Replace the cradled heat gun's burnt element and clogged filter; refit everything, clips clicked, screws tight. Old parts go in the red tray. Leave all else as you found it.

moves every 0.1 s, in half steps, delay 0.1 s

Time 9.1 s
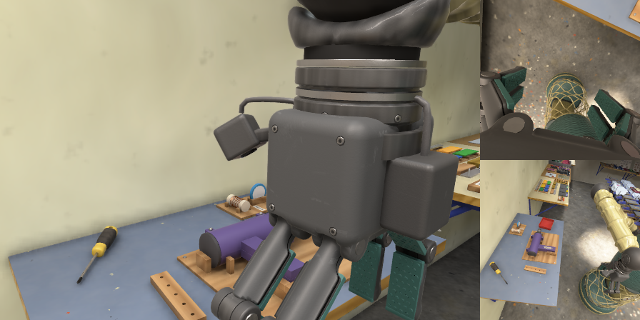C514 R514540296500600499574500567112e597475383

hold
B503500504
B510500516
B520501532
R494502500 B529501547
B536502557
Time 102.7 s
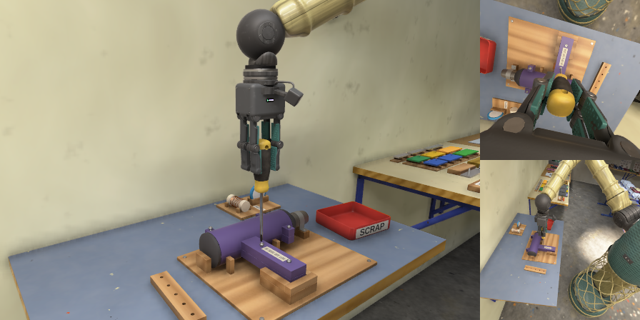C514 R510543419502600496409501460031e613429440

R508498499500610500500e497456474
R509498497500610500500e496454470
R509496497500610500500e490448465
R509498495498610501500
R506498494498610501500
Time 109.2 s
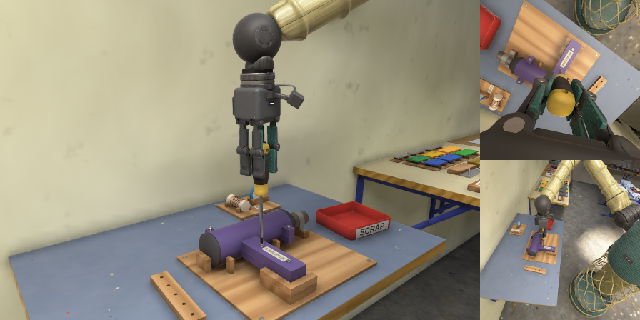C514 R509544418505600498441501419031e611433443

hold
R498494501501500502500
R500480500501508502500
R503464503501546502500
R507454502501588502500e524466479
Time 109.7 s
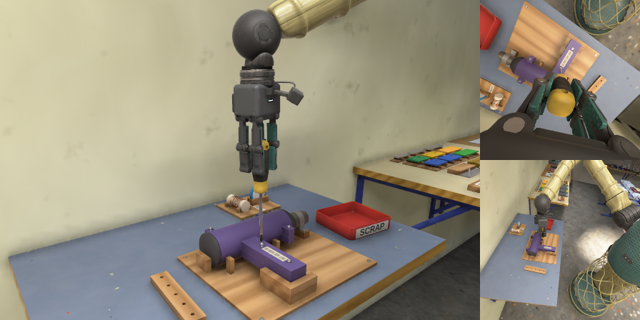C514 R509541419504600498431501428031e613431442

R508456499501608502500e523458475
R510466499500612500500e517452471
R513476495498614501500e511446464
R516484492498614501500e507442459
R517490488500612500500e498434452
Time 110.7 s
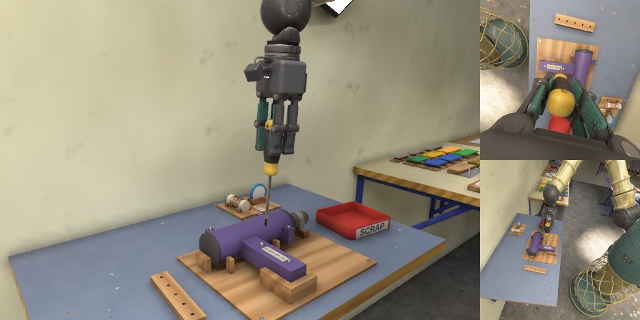C514 R516533413495600498472501596031e611397415

R513498470500618500500e431416395
R509498471500618500500e422424388
R508498474498618501500
R506498475498618501500
R504498475498618501500
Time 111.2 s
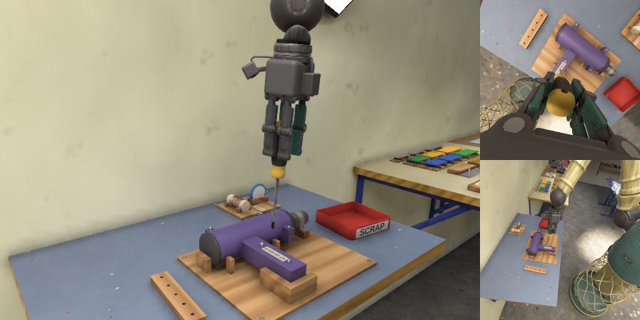C514 R519533406496600503573501568031e590378385

R503498478498618501500e419470397
R503500480498618501500e424480406
R503500484500618500500e427488409
R502500487500618500500e429496415
R499498490498618501500e430500419
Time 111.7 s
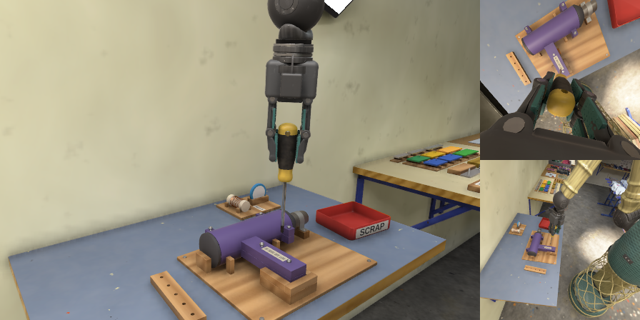C514 R520533401501600505594501465031e569373359

R500498494499618503500e432506422
R501498497501618502500
R504498499500618500500
R504500501498618501500e435522438
R503500503500610500500
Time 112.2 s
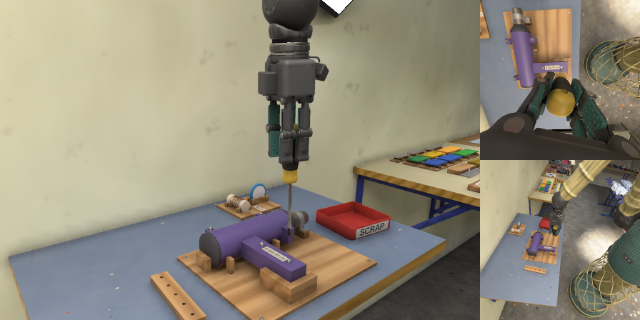C514 R520533401504600501511501401031e551376339

R505500507500598500500
R502498506501582502500
R501498504501562502500e468516475
R503502501500540500500
R503506501
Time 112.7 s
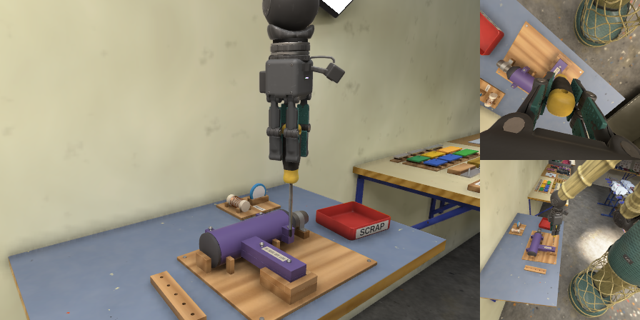C514 R521533402504600499445501416031e539382330

R500508500
R499508498500500500500
R502506499
R502506499
R500506500
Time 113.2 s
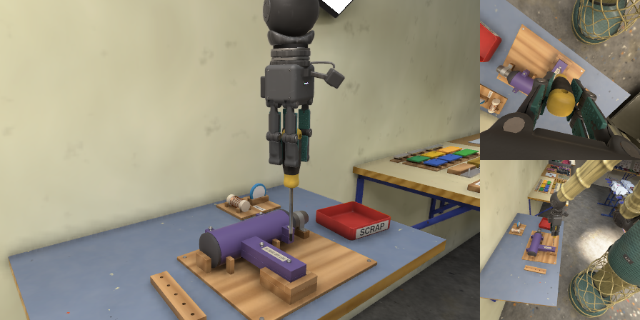C514 R521535402504600498444501417031e538382331

hold
hold
hold
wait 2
R506516506
R510530511
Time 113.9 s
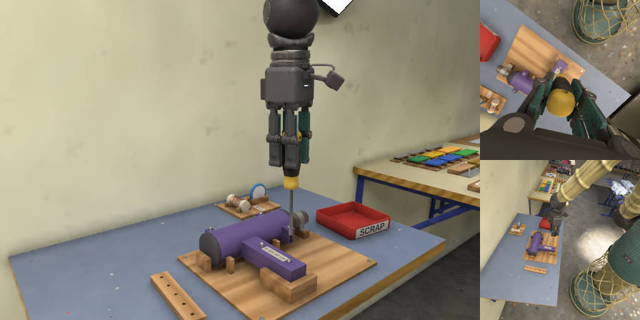C514 R521536402504600499444501417031e537383333

R508534510
R503530503
R501524497
R499518498
R500514500
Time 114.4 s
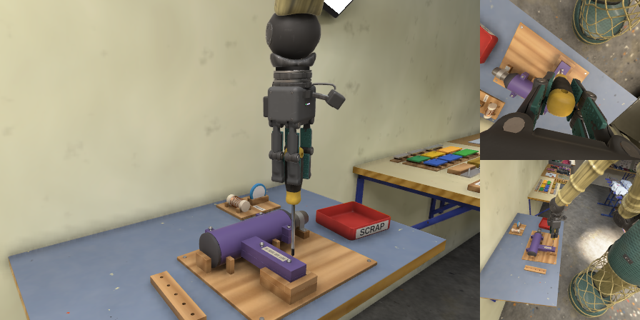C514 R522544404504600498444501417031e534386341

R500512500
hold
hold
R499496498
R499490498
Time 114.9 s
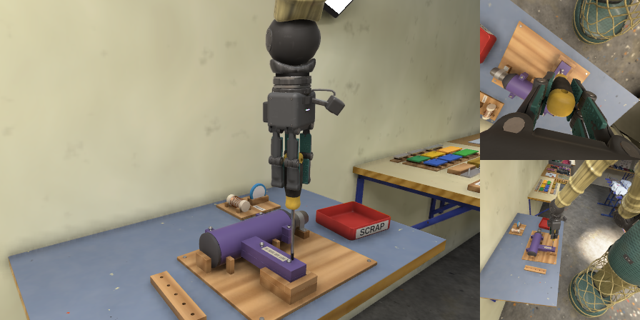C514 R522546404504600499444501417031e534386341

R494488494
R488492490
R490496491
R497502497
R500506500
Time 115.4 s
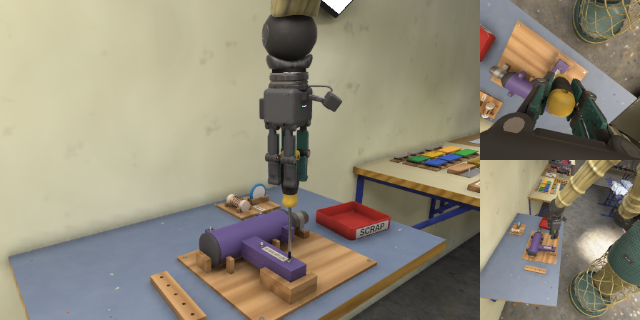C514 R520544402504600499444501417031e534386339

R500508500
R500506500
hold
hold
hold
